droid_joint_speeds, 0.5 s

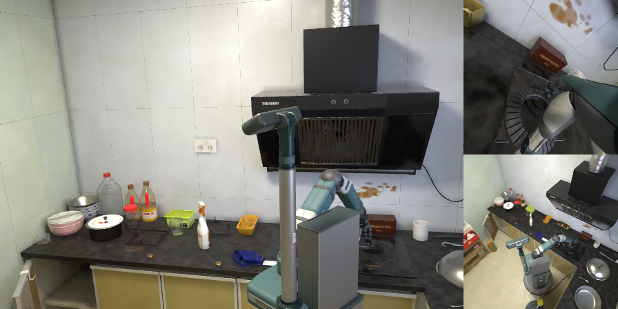R joints 82 51 85 7 0, 167 -664 84, 0 1 -100, 14 -99 -1, 96, tips 15 -24 118, 22 104 125, 5 104 126. Torso joints 605. Base. Camera -853 1059 1041, 74 -62 -23, -65 -76 -5

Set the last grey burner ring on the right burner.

[0.04, 0.30, -0.55, 0.26, 0.00, 0.00, 0.000, 0.000, 0.000, 0.000, 0.000, 0.000, 0.000, 0.000, 0.000, 0.000, 0.000, 0.000, 0.000]
